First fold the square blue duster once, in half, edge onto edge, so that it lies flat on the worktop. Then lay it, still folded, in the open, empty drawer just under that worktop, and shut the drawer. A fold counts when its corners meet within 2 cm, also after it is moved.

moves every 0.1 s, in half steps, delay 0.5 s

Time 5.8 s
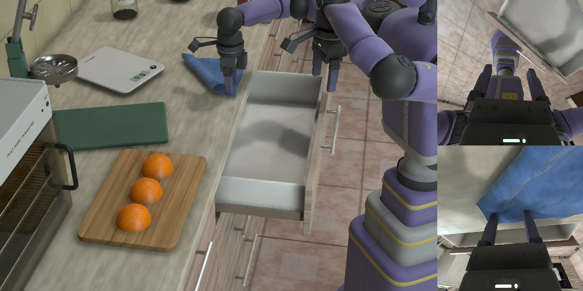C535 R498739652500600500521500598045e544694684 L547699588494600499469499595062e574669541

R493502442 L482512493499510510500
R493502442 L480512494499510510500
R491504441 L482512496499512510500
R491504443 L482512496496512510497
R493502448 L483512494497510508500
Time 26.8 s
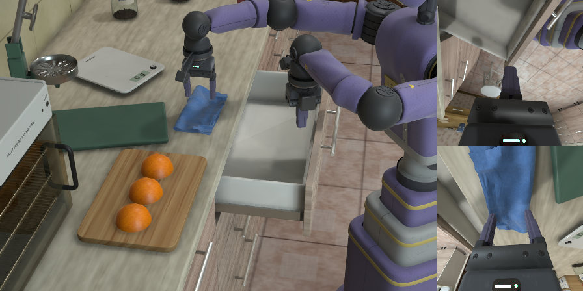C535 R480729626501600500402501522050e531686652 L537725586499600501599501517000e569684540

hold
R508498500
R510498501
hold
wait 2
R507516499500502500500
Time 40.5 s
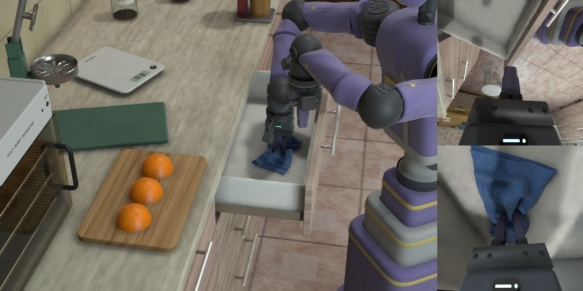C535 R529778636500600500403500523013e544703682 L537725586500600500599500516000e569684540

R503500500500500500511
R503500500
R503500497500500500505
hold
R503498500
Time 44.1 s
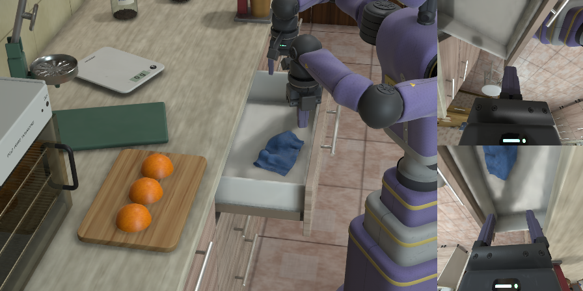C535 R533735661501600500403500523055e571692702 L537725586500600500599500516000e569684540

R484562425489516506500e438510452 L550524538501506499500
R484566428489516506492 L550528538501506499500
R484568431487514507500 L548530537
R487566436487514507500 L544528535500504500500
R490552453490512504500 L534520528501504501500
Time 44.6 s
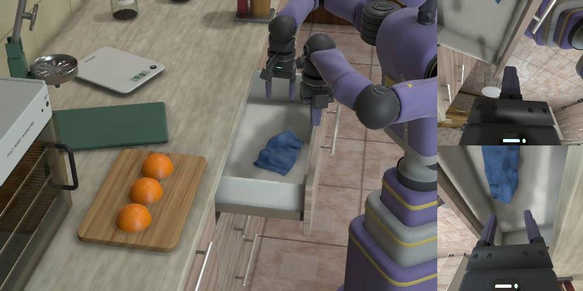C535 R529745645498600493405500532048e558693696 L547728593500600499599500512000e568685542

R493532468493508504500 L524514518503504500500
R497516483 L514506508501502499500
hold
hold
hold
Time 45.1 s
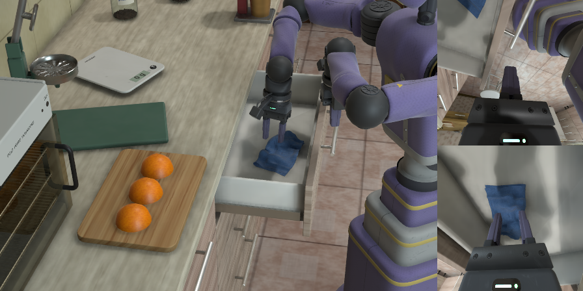C535 R524764625491598484411500546030e544698683 L559736604500600499600500507000e564689549

L503500497
R503500497
R503514497
R501528496 L503498500
R501534496
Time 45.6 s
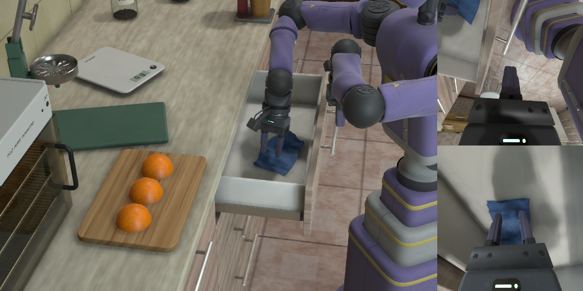C535 R522769621489598481413500549030e542701680 L562738606500600500600500506000e564690551

R501534499
R501526499
R503518500
hold
hold
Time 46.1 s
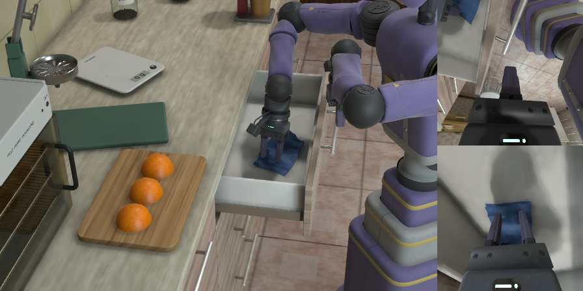C535 R522773620489598481413500549030e541702679 L562738606500600500600500506000e564690550

hold
R503506500500500500490
R503508500500500500490
R503508500501500499490
R503508500501500499490
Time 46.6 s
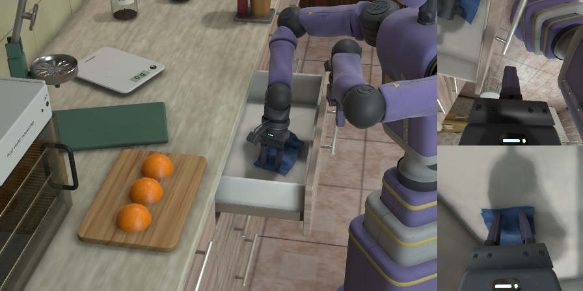C535 R522778620489598481413500549030e541705677 L562738606500600500600500506000e564690550

R503508500500502500493
hold
hold
R503508500500500500493
R503508500500500500493
hold
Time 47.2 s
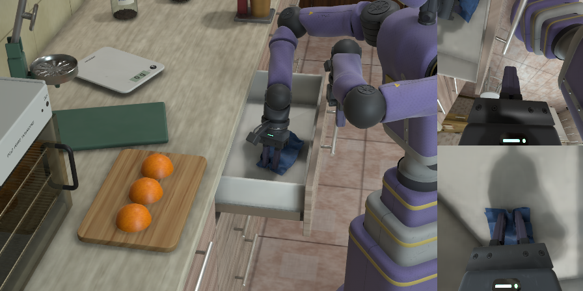C535 R522778620489598481413500549014e541705677 L562738606500600500600500506000e564690551

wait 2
R503506500
R503504500
R503498497
R501490493
R499482490
R499480490
R501486493
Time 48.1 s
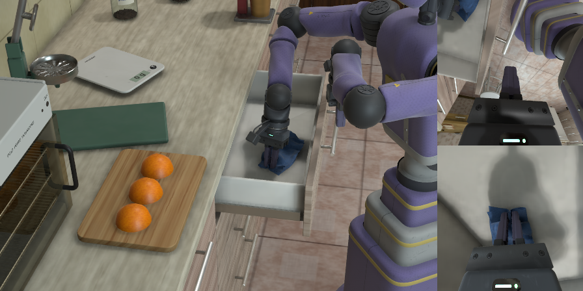C535 R522778620489598481413500549007e541705677 L562738606500600500600500506000e564690550

hold
hold
hold
R499498490
R496498479e486498475
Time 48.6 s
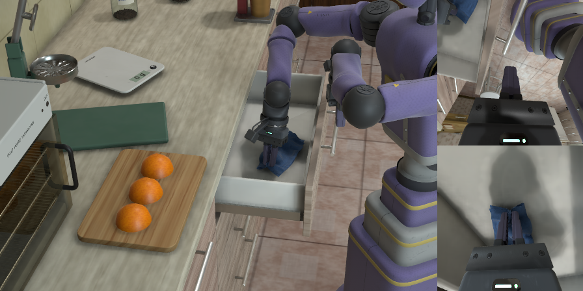C535 R521775619489598481413500550007e540704676 L562738606500600500600500506000e564690550

R493500468
R488500460
R487498456
R487498456
R487498456
R488498458
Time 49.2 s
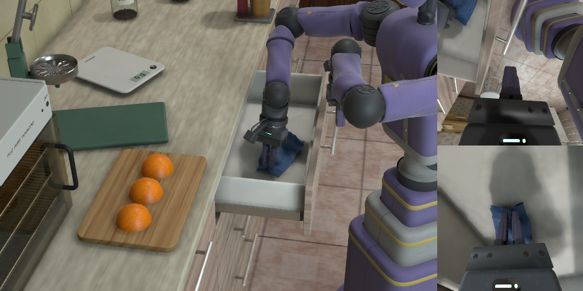C535 R521775616489598481413500549007e539704674 L562738606500600500600500506000e564690550

R488500458
R490500459
R493504468
R497510477
R500512486
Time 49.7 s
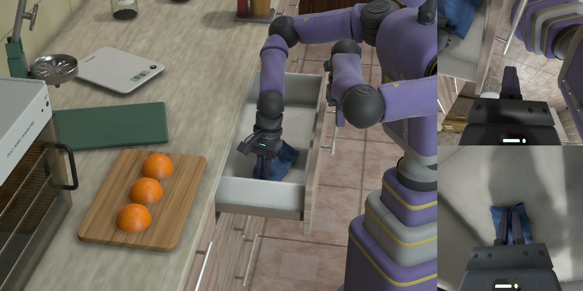C535 R516775605490598481413500550007e534706663 L562738606500600500600500506000e564690551

R501508493501500501508
R501504499
hold
hold
R503498500500500500510
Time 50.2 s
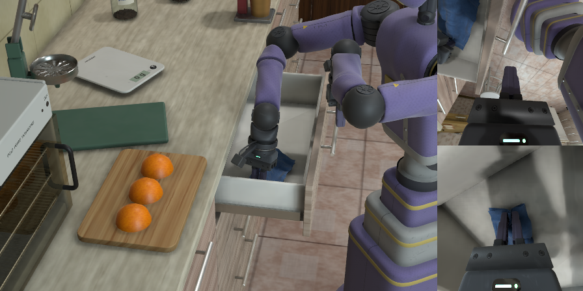C535 R513777595489598481413500550007e533708654 L562738606500600500600500506000e564690551

hold
R501498499500500500509
hold
hold
R506498500
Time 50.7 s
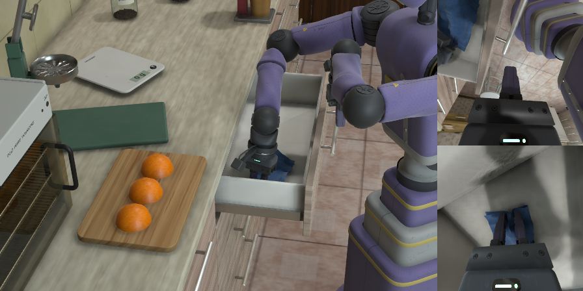C535 R513778594489598481413500549015e533709652 L562738606500600500600500506000e564690551

hold
hold
hold
R503490500
R503478503
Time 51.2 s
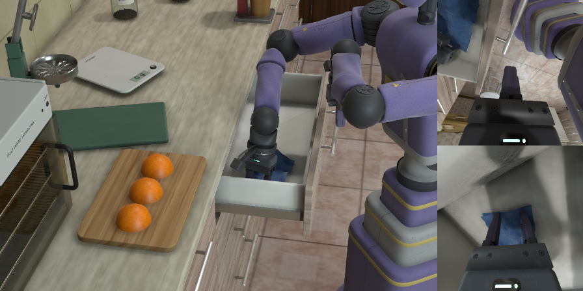C535 R513778594489598481413500550034e533709652 L562738606500600500600500506000e564690551

R507458510501498499500
R511436517
R516420527504496499500e497454534
R520414539506494497500e500448537
R524418555507494496500
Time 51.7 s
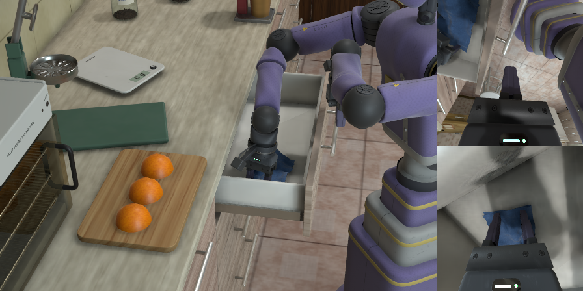C535 R513777594489598481413500549034e533708652 L562738606500600500600500506000e564690551

R526426568507492496500
R527434575507490496500
R527438580508490497500
R527442583508492497500
R527448586507490496500
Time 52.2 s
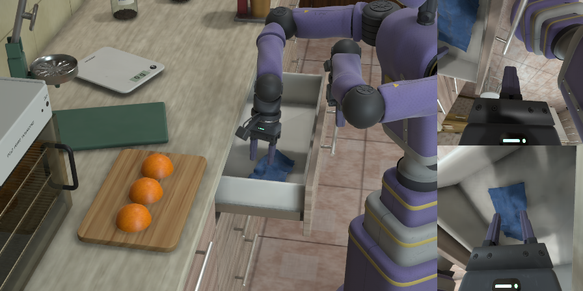C535 R516757602491598484411500546034e532698661 L562738606500600500600500506000e564690551

R527462592507488496500
R526474596508488497500
R525482600508488497500
R525484600508488497500
R526486602510488496500
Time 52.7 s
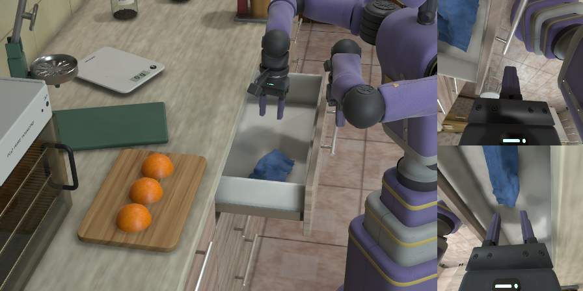C535 R523740624495599489408500539034e541690680 L562738606500600500600500506000e564690550

R523488596510488499500
R519490575507490499500
R514492551506492497500
R507496524
hold
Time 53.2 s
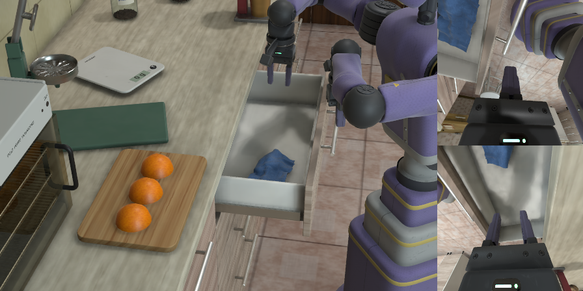C535 R530734651499600496404500528034e561691698 L562738606500600500600500506000e564690550

R503498500
hold
L506500500
L511510506
L517524511
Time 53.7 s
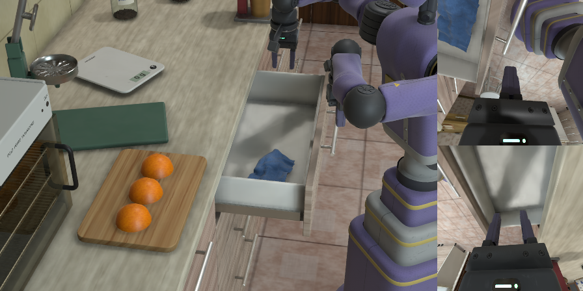C535 R533732666500600500402500521034e574693703 L562738606500600500600500506000e564690550

L526546517
L528566522
L518572521
L503570517
L482550513500500503500
L463526512501500507500
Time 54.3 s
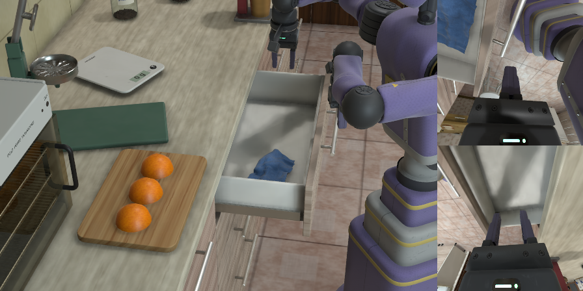C535 R533732666500600500402500521034e574693703 L564741608500600500600500506000e563692552

L445510513503500514500e497494511
Re497506500 L429504515504500521500
L425498516506500525500
L427494515507500527500
L427492515507500530500
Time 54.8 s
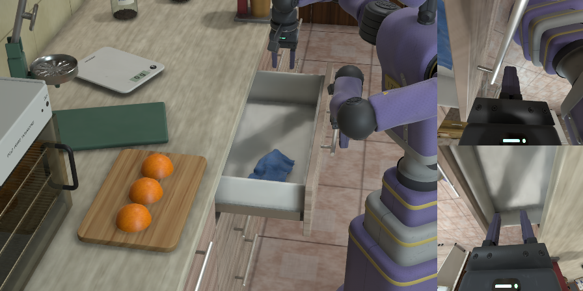C535 R533732666500600500402500521034e574693703 L565759613499600500600501506000e563702558

L428492513507500530500
L427492515506500528500
L427492515506500528500e499496521
L431492513506500525500
L438492512504500524500
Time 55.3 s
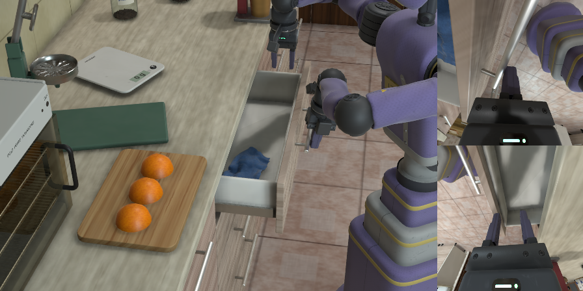C535 R533732666501600500402500521034e574694703 L547761617481598504598519506000e562702561

L449492509503500517500
L458492509503500508500
R503498500 L465494507
L472494506
L482494504
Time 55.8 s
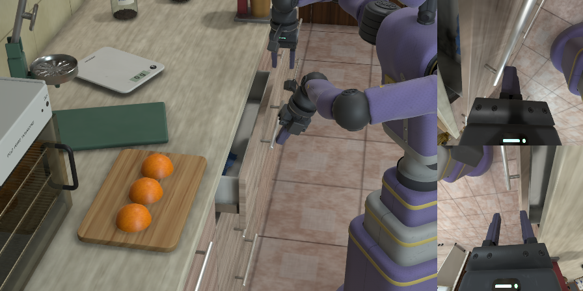C535 R533732666501600500402500521034e574693703 L526760622456589510590543508000e561702565

L490494501
L499498499
hold
hold
L517494494
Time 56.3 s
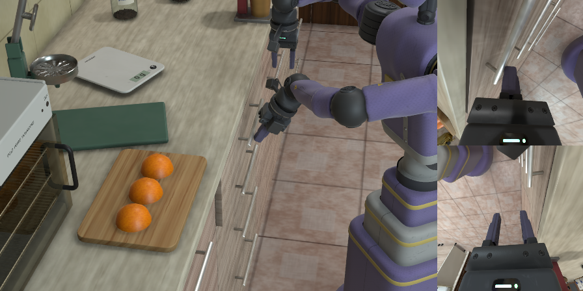C535 R533732666500600500402500521034e574693703 L513759624450586511586550508000e561703571

L534486489499500496540
L555476479499498490500
L572468470497498486540
L579460466496500482540e501464456
L575458467496500479535
